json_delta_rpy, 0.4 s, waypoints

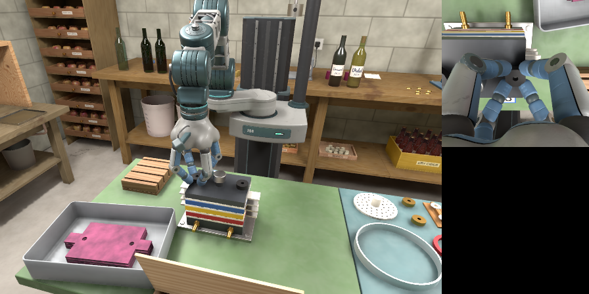R 590 -99 131, 0 0 -100, -72 -69 0, 22, tips 0 -20 156, 21 0 156, 0 21 156, -20 0 157. Base. Camera 1117 76 510, -86 -19 -48, -22 98 1

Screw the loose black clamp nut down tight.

{"arm": {"position": {"x": 0.1, "y": 0.0, "z": 1.9}, "rotation": {"roll": -0.4, "pitch": -0.2, "yaw": -19.0}, "grip": 0.05, "thumb": {"thumb_x": 0.0, "thumb_y": 22.0, "thumb_z": -12.0}, "index": {"index_x": -32.4, "index_y": 0.0, "index_z": -21.5}, "middle": {"middle_x": 0.0, "middle_y": -32.4, "middle_z": -21.5}, "ring": {"ring_x": 34.0, "ring_y": 0.0, "ring_z": -23.0}}}
